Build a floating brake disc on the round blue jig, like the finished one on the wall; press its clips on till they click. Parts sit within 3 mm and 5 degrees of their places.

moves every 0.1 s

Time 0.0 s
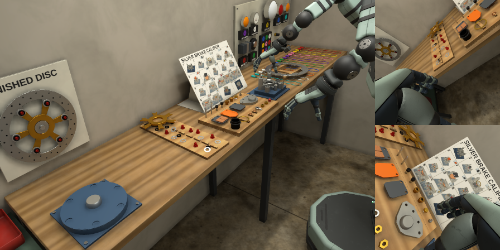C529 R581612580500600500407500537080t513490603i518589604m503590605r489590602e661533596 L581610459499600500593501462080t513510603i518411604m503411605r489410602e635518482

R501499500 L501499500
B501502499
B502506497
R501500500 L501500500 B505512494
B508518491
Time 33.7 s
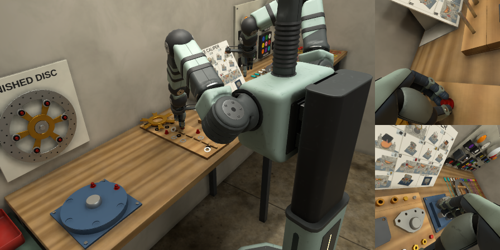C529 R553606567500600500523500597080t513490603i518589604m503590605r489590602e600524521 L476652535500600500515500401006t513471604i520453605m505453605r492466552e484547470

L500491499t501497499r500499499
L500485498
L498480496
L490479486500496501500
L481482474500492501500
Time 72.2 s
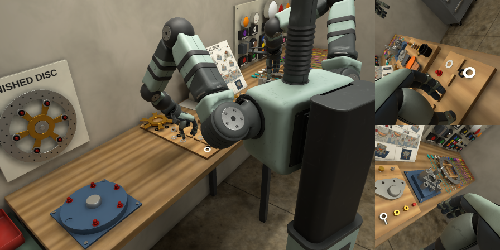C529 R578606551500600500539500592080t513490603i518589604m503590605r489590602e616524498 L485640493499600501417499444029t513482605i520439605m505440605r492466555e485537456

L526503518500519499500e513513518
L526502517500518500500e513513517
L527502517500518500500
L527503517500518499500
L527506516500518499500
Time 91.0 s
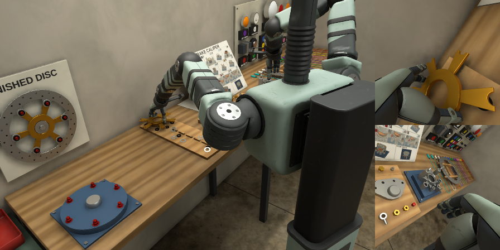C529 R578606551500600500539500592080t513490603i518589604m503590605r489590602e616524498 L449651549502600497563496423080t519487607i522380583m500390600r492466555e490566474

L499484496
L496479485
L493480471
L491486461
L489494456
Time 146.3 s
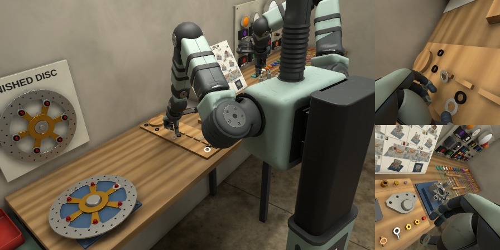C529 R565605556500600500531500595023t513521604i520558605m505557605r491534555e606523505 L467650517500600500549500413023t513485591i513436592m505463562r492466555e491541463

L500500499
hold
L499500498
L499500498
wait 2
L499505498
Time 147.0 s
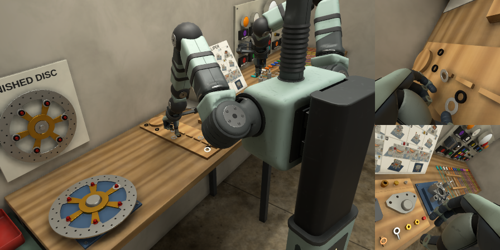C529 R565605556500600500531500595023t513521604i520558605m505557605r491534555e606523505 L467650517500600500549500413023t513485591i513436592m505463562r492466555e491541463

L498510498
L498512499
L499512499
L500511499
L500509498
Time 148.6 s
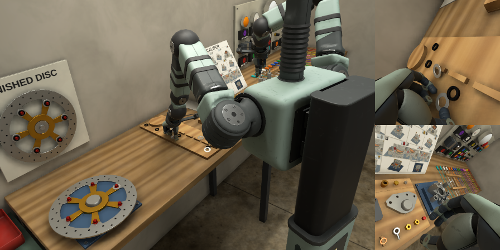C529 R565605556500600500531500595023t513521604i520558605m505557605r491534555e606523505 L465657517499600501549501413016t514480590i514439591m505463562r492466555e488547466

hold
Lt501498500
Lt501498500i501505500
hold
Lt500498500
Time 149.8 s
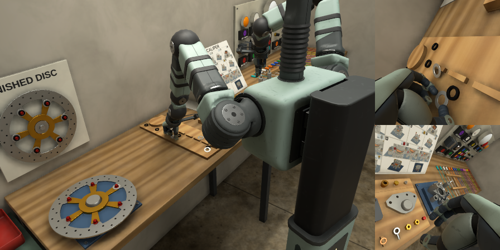C529 R565605556500600500531500595023t513521604i520558605m505557605r491534555e606523505 L465657517499600501549501413011t514476590i514442591m505463560r492466554e488547466

L502494496m500500497
L501486498t500497499r500500498
L498479497i500504499m500500497r500500498
L491477487500497500500m500500497r500500498
L481478476500494500500r500500498
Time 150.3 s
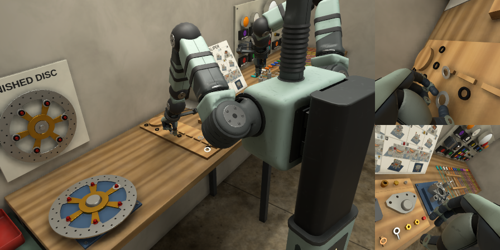C529 R565605556500600500531500595023t513521604i520558605m505557605r491534555e606523505 L464650514500600500551500414011t514477590i514443591m505463556r492466551e489540461

L474486466500492500500m500499498r500499498
L469495460500491500500t500498499i500502499m500499500r500499499
L467500458500490500500m500500501r500499500
L468500458500490500500m500500502r500500501
L468499458500490500500t501498499
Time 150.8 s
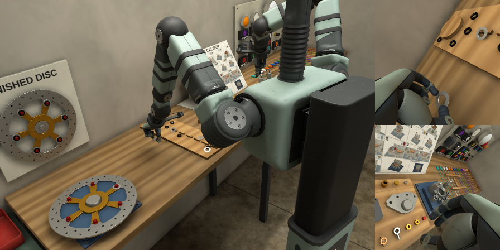C529 R565605556500600500531500595023t513521604i520558605m505557605r491534555e606523505 L449646496500600500563500423011t514477590i514443591m505463555r492465549e479534451

L468499458500491500500
L468499459500491500500
L468500459500490500500
L468500459500490500500
L468499458500491500500
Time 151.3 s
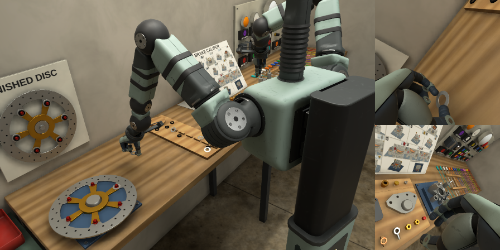C529 R565605556500600500531500595023t513521604i520558605m505557605r491534555e606523505 L428646472500600500578500437011t515477590i514443591m505463556r492465550e467534438

L468499459500491501500
L468499459500490501500
L468499459500490500500
L469499460500491500500
L471500462500491500500
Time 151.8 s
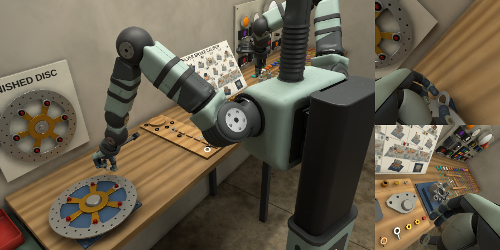C529 R565605556500600500531500595023t513521604i520558605m505557605r491534555e606523505 L409646450500600500588500452011t515477590i514443591m505463556r492465550e458535424

L474500466500492501500
L480502474500494501500
L487504482499496500500
L495503491
hold
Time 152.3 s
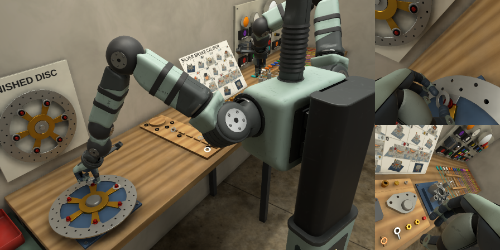C529 R565605556500600500531500595023t513521604i520558605m505557605r491534555e606523505 L399648437500600500592500461011t515477590i514443591m505463556r492465550e454539418

hold
hold
hold
hold
L502499501
hold
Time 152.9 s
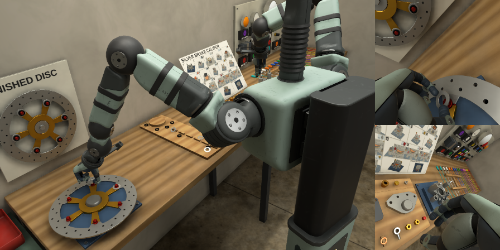C529 R565605556500600500531500595023t513521604i520558605m505557605r491534555e606523505 L399648438500600499592500461011t515477590i514443591m505463556r492465550e454539418

hold
hold
L502501498
L503503497
L502504497
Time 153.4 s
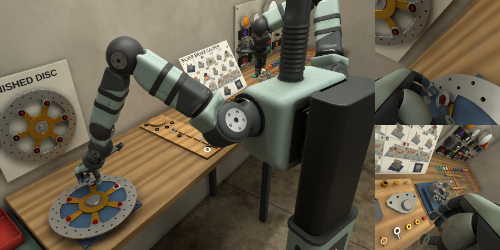C529 R565605556500600500531500595023t513521604i520558605m505557605r491534555e606523505 L400649437500600499592500461011t515477590i514443591m505463556r492465550e454539418

L501504498
L501505500
L501504500
L501502500
hold
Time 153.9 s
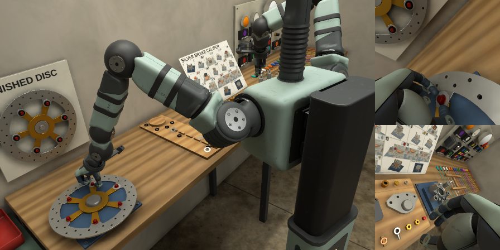C529 R565605556500600500531500595023t513521604i520558605m505557605r491534555e606523505 L399652437500600499592500461011t515477590i514443591m505463556r492465550e452541418

hold
L501500499
hold
L500500499
hold
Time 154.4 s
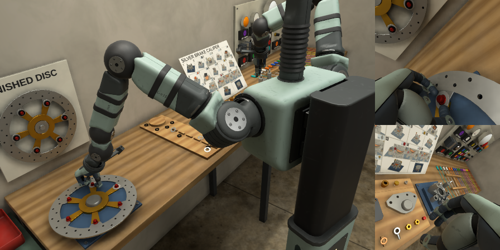C529 R565605556500600500531500595023t513521604i520558605m505557605r491534555e606523505 L399652437500600500592500461011t515477590i514443591m505463556r492465550e452541418

L501500499
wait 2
Lt500499500i500501500
Lt500500501i500501500
Lt500501500i500499500
hold
Lt500502500i500498500
Lt500502500i500497500
Lt499506500i499493500
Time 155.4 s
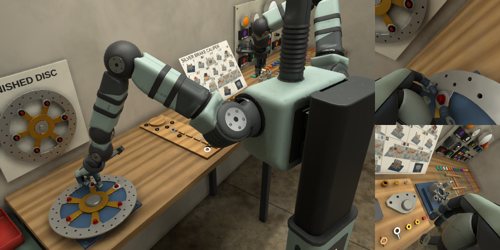C529 R565605556500600500531500595023t513521604i520558605m505557605r491534555e606523505 L399652437500600499592500461014t515479590i514441590m505463556r492465550e452541418

Lt499508501i499491501m500501503r500501503
Lt499506500i499492501m500501504r500501504
Li498493501m500500504r500500504
L502495501m500500503r500500503
L504487503501501500500i499496501m500500502
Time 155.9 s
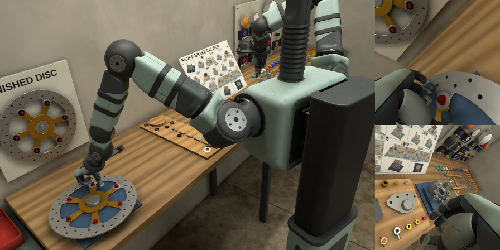C529 R565605556500600500531500595023t513521604i520558605m505557605r491534555e606523505 L400650437500600500592500460025t514486590i513431591m505463561r492466555e452541418

L512484511501504500500i500502501
L525488522500508500500i501504500m500500501
L535493530500510500500i501504500
L539497534500512500500i500503500
L541499534500512500500
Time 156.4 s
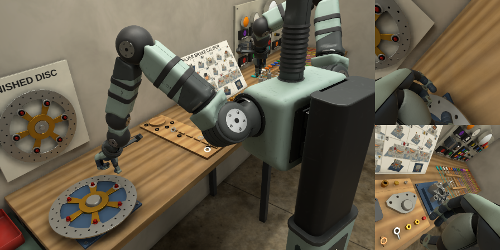C529 R565605556500600500531500595023t513521604i520558605m505557605r491534555e606523505 L414646449500600500585500447024t514486590i514435592m505463562r492466555e459534423

L542500533500512500500
L543500532500512500500
L543499531500512500500
L543499530500513500500
L544500529500513499500
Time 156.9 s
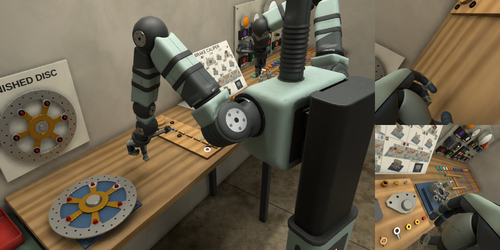C529 R565605556500600500531500595023t513521604i520558605m505557605r491534555e606523505 L440646469500600500568500427023t514486590i513436592m505463562r492466555e468531435

L545500528500512499500
L545499527501512500500
L545499526501512500500
L546500525500512500500
L546500524500512500500
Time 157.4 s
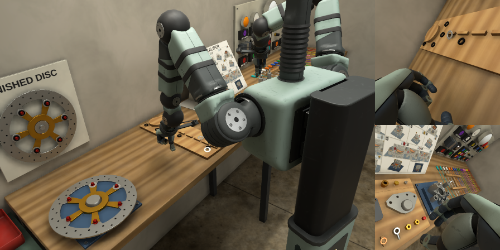C529 R565605556500600500531500595023t513521604i520558605m505557605r491534555e606523505 L466646483499600500550500413023t514486590i513436592m505463562r492466555e482530448

L546499523500513499500
L547499523500513499500
L547500521500512500500e527501513
L548500520500512500500e513502508
L549499520501512500500e507503506
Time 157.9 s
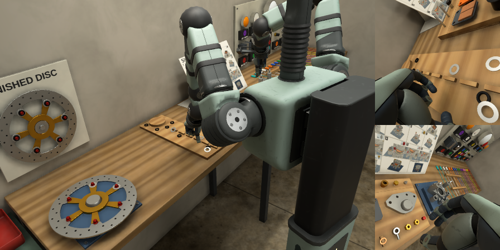C529 R565605556500600500531500595023t513521604i520558605m505557605r491534555e606522505 L493646495500600499528499404023t514486590i513436592m505463562r492466555e497530455

L547500518501512500500e503506507
L544502516500511500500e498509509
L536505512500509499500e497512511
L524509508501506499500e494515512
L513508504501503500500e492513510
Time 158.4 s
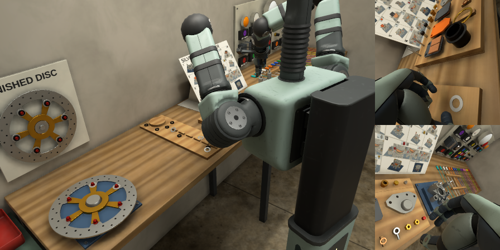C529 R565605556500600500531500595023t513521604i520558605m505557605r491534555e606523505 L512649502500600500512500401023t514486590i513436592m505463562r492466555e498535460

L505504500500501500500e495507505
Le498502501
hold
hold
hold
hold
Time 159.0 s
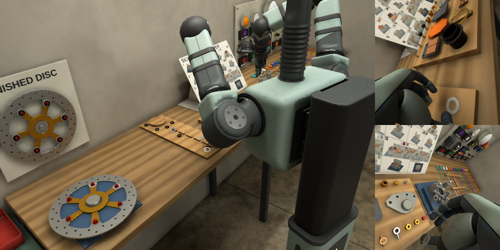C529 R565605556500600500531500595023t513521604i520558605m505557605r491534555e606523505 L513650502500600500511500401023t514486590i513436592m505463562r492466555e497537461

L498500498
hold
L499500498
hold
hold
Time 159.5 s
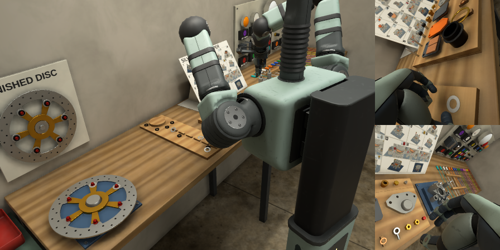C529 R565605556500600500531500595023t513521604i520558605m505557605r491534555e606523505 L512650502500600500511500401023t514486590i513436592m505463562r492466555e496537461

L500504499
L501509499
L501512500
L501513500e492515509
L500511499e487515507
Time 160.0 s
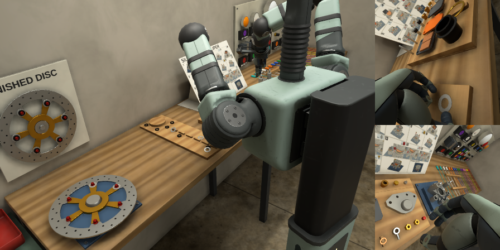C529 R565605556500600500531500595023t513521604i520558605m505557605r491534555e606523505 L513656502500600500511500401023t514486590i513436592m505463562r492466555e495542465

L500508498e489512505
L500504499
hold
hold
Li500499501
Li500501501
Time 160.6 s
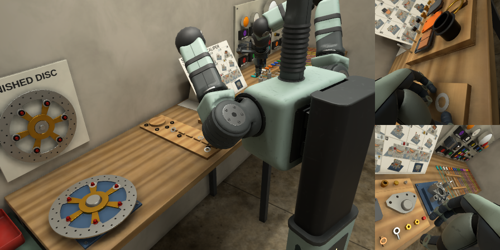C529 R565605556500600500531500595023t513521604i520558605m505557605r491534555e606523505 L513657502500600500511500401023t514486590i514437591m505463562r492466555e492545466

Lt500496501i500504501
Lt500496500
Lt500496500i500505500
Lt500497500
L501502496t500497500i500505500
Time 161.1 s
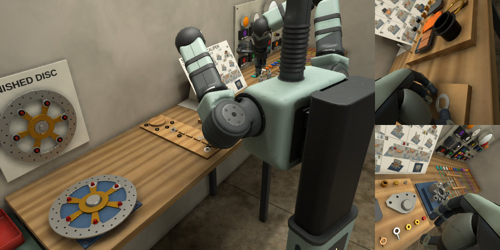C529 R565605556500600500531500595023t513521604i520558605m505557605r491534555e606523505 L513657502500600500512500401017t514481591i514440591m505463562r492466555e492545466

Li501505500
Lt501497500
Lt501497500i501504501
Li500504501
Lt500497500i500504501
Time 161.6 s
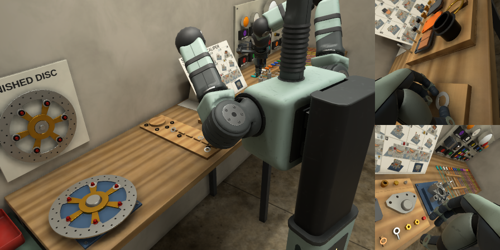C529 R565605556500600500531500595023t513521604i520558605m505557605r491534555e606523505 L513657502500600501512501401012t514478591i515444591m505463562r492466555e492545466

Lt500501500i500501500
Lt500498499i501503499m500500499r500500499
Lt500497498m500500497r500500497
L500501497i500505499
L500497497t500496499m500500497
L500493497m500500497r500500498
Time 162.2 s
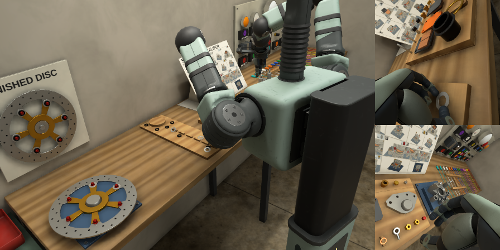C529 R565605556500600500531500595023t513521604i520558605m505557605r491534555e606523505 L513657502500600500511500401011t514478591i514444592m505463559r492466552e492545466

L500485498r500500498
L496480498
L481478495500497500500t500498499i501503499m500500498r500499498
L467479492500494500500
L464488491500493500500r500499500
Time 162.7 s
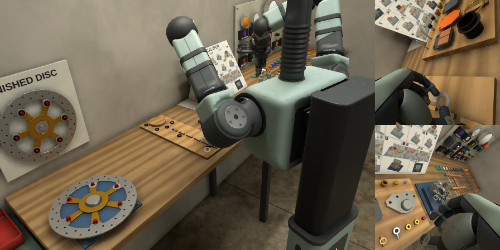C529 R565605556500600500531500595023t513521604i520558605m505557605r491534555e606523505 L503646500500600500517500401011t514478591i515444592m505463556r492465550e487536457

L468496491500494500500m500500501
L471499491500495500500
L472500491500495500500
L473500489500495500500
L474499488500495500500
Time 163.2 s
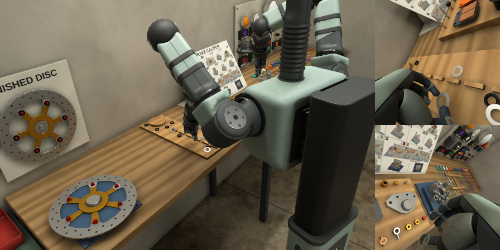C529 R565605556500600500531500595023t513521604i520558605m505557605r491534555e606523505 L487646496500600500527500404011t514478591i515444592m505463557r492465550e475535448

L474499488500495500500
L473500487500494500500
L466500482500492500500
L458499476500491501500
L457499470500490501500
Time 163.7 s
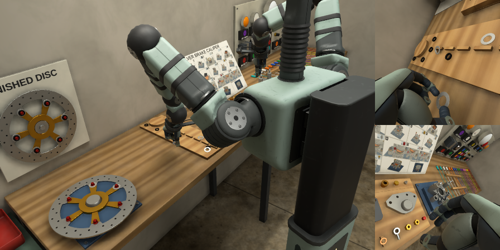C529 R565605556500600500531500595023t513521604i520558605m505557605r491534555e606523505 L469646488500600500539500408011t514478591i515444592m505463557r492465550e463536436

L459499467500490500500
L461499465500490500500
L464499463500490500500
L468499461500489501500e488506453
L470499459500489501500e493506452
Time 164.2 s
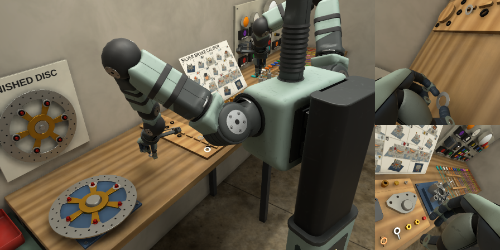C529 R565605556500600500531500595023t513521604i520558605m505557605r491534555e606523505 L446646466500600500558500419011t514478591i515444592m505463557r492465550e453538411

L473499456500490500500e499504453
L477499453500490500500e506498462
L480500450500490500500e512489478
L483500450499490500500e515485491
L488499458499491501500e512486501
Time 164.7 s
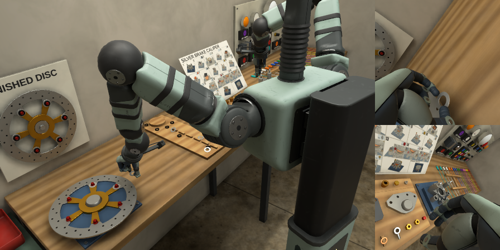C529 R565605556500600500531500595023t513521604i520558605m505557605r491534555e606523505 L433647441501600500572500431011t514478591i515444592m505463557r492465550e456536393

L493499466500493501500e508489508
L494499470500494500500e505492510
L494500469500495500500e503495510
L494500461500494500500e500498509
L495501455500492500500e497501508
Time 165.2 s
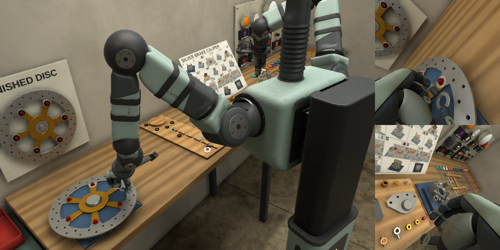C529 R565605556500600500531500595023t513521604i520558605m505557605r491534555e606523505 L429647422500600500580500440011t514478591i515444592m505463557r492465550e459532397

L497503462500493500500e493506506
L499505473500496500500e492508504
L500503486e494506502
Le498502501
hold
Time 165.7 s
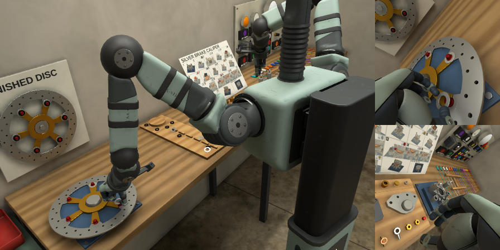C529 R565605556500600500531500595023t513521604i520558605m505557605r491534555e606523505 L427648412500600500583500444011t514478591i515444592m505463557r492465550e457534398

hold
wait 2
L502499500
hold
L502499500
hold
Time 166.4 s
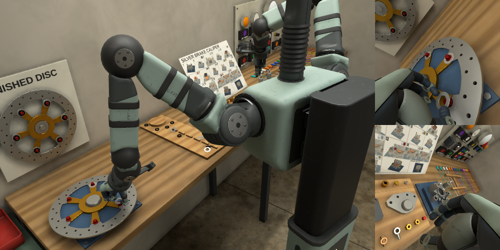C529 R565605556500600500531500595023t513521604i520558605m505557605r491534555e606523505 L428648412500600500583500444011t514478591i515444592m505463557r492465550e457534398

L501499500
hold
L501501500
L500503500e495504505
L500505500e493506508
L501506499e493507507
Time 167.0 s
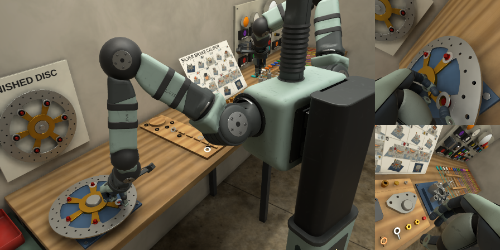C529 R565605556500600500531500595023t513521604i520558605m505557605r491534555e606523505 L427650412501600500583500444011t514478591i515444592m505463557r492465550e455536400

L501505499e494507505
L501504499
L501503500
L501501500
hold
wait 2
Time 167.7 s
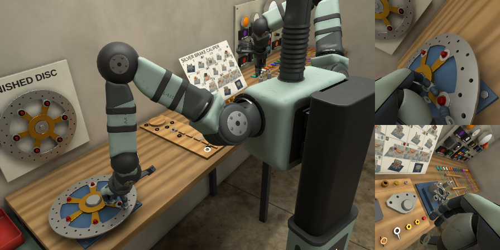C529 R565605556500600500531500595023t513521604i520558605m505557605r491534555e606523505 L427652412500600500583500444011t515478591i515444592m505463557r492465550e453538401

Lt500499500i500502499
Li500501500
Lt500501500i500499500
hold
Lt500501500i500498500
